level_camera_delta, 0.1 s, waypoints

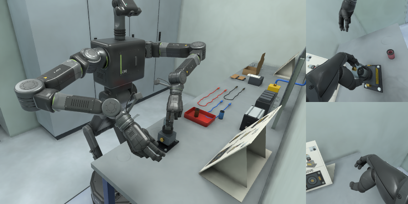R 46 469 539, 70 69 18, 25 0 -97, 50, tips 15 14 124, 24 79 125, 6 79 125, -10 41 66, -21 39 59. L 114 515 803, 1 100 0, 14 0 99, 40, tips 13 -20 124, 23 -77 125, 5 -74 125, -10 -43 56, -22 -42 51. Base. Camera 1516, 3 46 89, 100 -6 0

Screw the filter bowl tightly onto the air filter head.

R500499500501499500500t500500500i500500500m500500500r500500499l500500500 L499500499499533501486t505466489i498522494m501513496r500501500l500500500 B500500500
